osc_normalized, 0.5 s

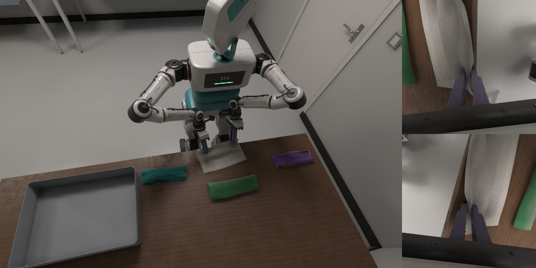R 361 -111 824, 42 18 -89, 88 15 44, 11. L 327 66 825, 46 -3 -89, -88 -15 -45, 13. Base. Camera 852 -302 1888, -49 15 -86, 19 98 6

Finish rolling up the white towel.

[-0.006, -0.002, 0.003, 0.029, -0.117, 0.005, 0.92, -0.002, -0.002, -0.003, 0.011, -0.101, -0.005, 0.92, 0.000, 0.000, 0.000]
